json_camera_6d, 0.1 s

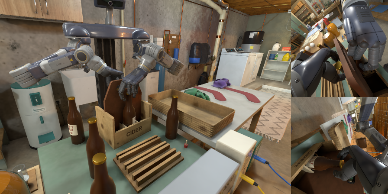R -129 -24 727, 34 94 0, 72 -27 64, 44, tips 14 17 124, 24 77 125, 6 76 125, -10 40 61, -22 40 56. L -78 -3 674, -13 90 41, 73 -19 66, 45, tips 15 -16 124, 23 -77 125, 6 -76 125, -10 -41 61, -22 -40 55. Base. Camera 463, 3 -93 -36
{"right": {"position": [-0.129, -0.024, 0.727], "rotation": [-0.603, 0.218, 0.767, 0.719, -0.266, 0.642], "gripper": 0.044, "thumb": [0.014, 0.017, 0.124], "index": [0.024, 0.077, 0.125], "middle": [0.006, 0.076, 0.125], "ring": [-0.010, 0.040, 0.061], "little": [-0.022, 0.040, 0.056]}, "left": {"position": [-0.078, -0.003, 0.674], "rotation": [-0.674, -0.387, 0.629, 0.727, -0.195, 0.658], "gripper": 0.045, "thumb": [0.015, -0.016, 0.124], "index": [0.023, -0.077, 0.125], "middle": [0.006, -0.076, 0.125], "ring": [-0.010, -0.041, 0.061], "little": [-0.022, -0.040, 0.055]}, "base": [0.000, 0.000, 0.000]}

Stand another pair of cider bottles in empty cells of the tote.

{"right": {"position": [-0.129, -0.031, 0.724], "rotation": [-0.604, 0.218, 0.767, 0.719, -0.266, 0.642], "gripper": 0.045, "thumb": [0.014, 0.017, 0.124], "index": [0.024, 0.077, 0.125], "middle": [0.006, 0.076, 0.125], "ring": [-0.010, 0.041, 0.063], "little": [-0.021, 0.039, 0.058]}, "left": {"position": [-0.077, -0.010, 0.671], "rotation": [-0.674, -0.388, 0.629, 0.727, -0.195, 0.658], "gripper": 0.044, "thumb": [0.015, -0.017, 0.124], "index": [0.023, -0.077, 0.125], "middle": [0.006, -0.077, 0.125], "ring": [-0.010, -0.041, 0.063], "little": [-0.021, -0.040, 0.057]}, "base": [0.000, 0.000, 0.000]}
